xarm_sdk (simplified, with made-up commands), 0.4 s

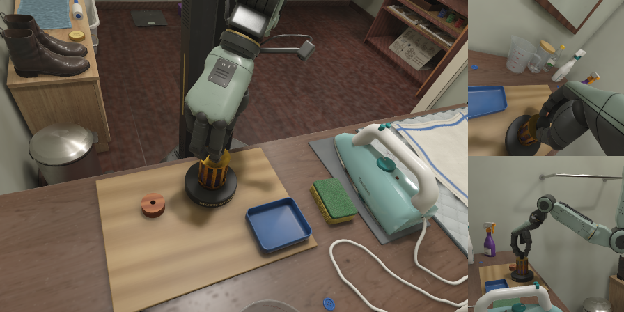R 425 -324 137, -1 0 -100, 51 -86 0, 22, tips 19 34 149, 31 76 150, 7 75 149, -13 50 70. Camera 727 -541 532, -50 44 -74, 51 85 15
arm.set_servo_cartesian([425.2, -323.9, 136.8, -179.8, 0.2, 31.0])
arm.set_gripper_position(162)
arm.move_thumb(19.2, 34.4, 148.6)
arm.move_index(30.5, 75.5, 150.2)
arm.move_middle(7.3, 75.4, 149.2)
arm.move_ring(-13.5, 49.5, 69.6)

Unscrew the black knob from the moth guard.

arm.set_servo_cartesian([425.1, -323.7, 136.7, -179.8, 0.1, 62.1])
arm.set_gripper_position(52)
arm.move_thumb(21.0, 51.4, 143.6)
arm.move_index(29.0, 65.8, 147.2)
arm.move_middle(7.2, 68.0, 146.3)
arm.move_ring(-13.5, 51.8, 67.9)
